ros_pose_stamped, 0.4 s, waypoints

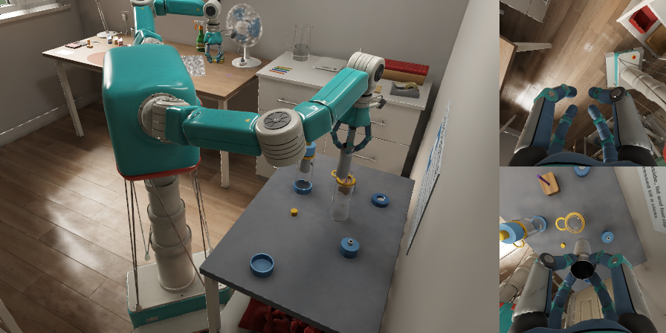R 493 -401 298, -1 0 -100, -55 -84 0, 29, tips 0 -21 123, 21 0 123, 0 22 122, -22 0 123. L 324 480 262, -1 1 -100, 57 -82 -1, 28, tips 0 21 123, 21 0 123, 0 -20 123, -20 0 123. Base. Camera -20 -1099 810, 26 77 -58, 95 -31 1
right_pose: {position: {x: 0.4930, y: -0.4010, z: 0.2979}, orientation: {x: -0.958, y: 0.285, z: 0.005, w: 0.001}}
right_gripper: {position: 0.0294}
right_thumb: {thumb_x: 0.0000, thumb_y: -0.0209, thumb_z: 0.1226}
right_index: {index_x: 0.0208, index_y: 0.0000, index_z: 0.1229}
right_middle: {middle_x: 0.0000, middle_y: 0.0219, middle_z: 0.1225}
right_ring: {ring_x: -0.0221, ring_y: 0.0000, ring_z: 0.1226}
left_pose: {position: {x: 0.3244, y: 0.4799, z: 0.2618}, orientation: {x: -0.954, y: -0.301, z: 0.003, w: 0.004}}
left_gripper: {position: 0.0276}
left_thumb: {thumb_x: 0.0000, thumb_y: 0.0206, thumb_z: 0.1229}
left_index: {index_x: 0.0207, index_y: 0.0000, index_z: 0.1234}
left_middle: {middle_x: 0.0000, middle_y: -0.0204, middle_z: 0.1233}
left_ring: {ring_x: -0.0205, ring_y: 0.0000, ring_z: 0.1234}
base: {forward: 0.0000, left: 0.0000, turn_left: 0.000}

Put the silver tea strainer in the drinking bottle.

right_pose: {position: {x: 0.5315, y: -0.3759, z: 0.3030}, orientation: {x: -0.959, y: 0.285, z: 0.002, w: -0.002}}
right_gripper: {position: 0.0143}
right_thumb: {thumb_x: 0.0000, thumb_y: -0.0145, thumb_z: 0.1203}
right_index: {index_x: 0.0099, index_y: 0.0000, index_z: 0.1186}
right_middle: {middle_x: 0.0000, middle_y: 0.0119, middle_z: 0.1184}
right_ring: {ring_x: -0.0111, ring_y: 0.0000, ring_z: 0.1186}
left_pose: {position: {x: 0.3243, y: 0.4797, z: 0.2622}, orientation: {x: -0.954, y: -0.301, z: 0.003, w: 0.003}}
left_gripper: {position: 0.0277}
left_thumb: {thumb_x: 0.0000, thumb_y: 0.0204, thumb_z: 0.1229}
left_index: {index_x: 0.0211, index_y: 0.0000, index_z: 0.1226}
left_middle: {middle_x: 0.0000, middle_y: -0.0205, middle_z: 0.1229}
left_ring: {ring_x: -0.0211, ring_y: 0.0000, ring_z: 0.1226}
base: {forward: 0.0001, left: 0.0000, turn_left: 0.000}
